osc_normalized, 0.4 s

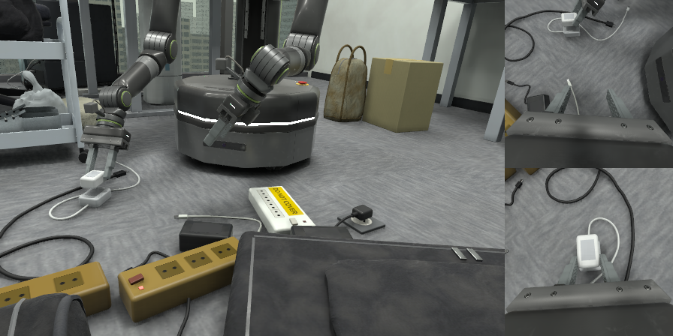R 526 -251 72, 57 6 -82, 10 -99 0, 39. L 485 53 197, -5 -57 -82, -100 9 0, 66. Camera 1262 321 433, -91 -21 -36, -24 97 5

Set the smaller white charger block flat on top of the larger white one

[0.009, -0.001, -0.138, 0.000, 0.000, 0.000, 0.48, 0.000, 0.000, 0.000, 0.000, 0.000, 0.000, -0.20]
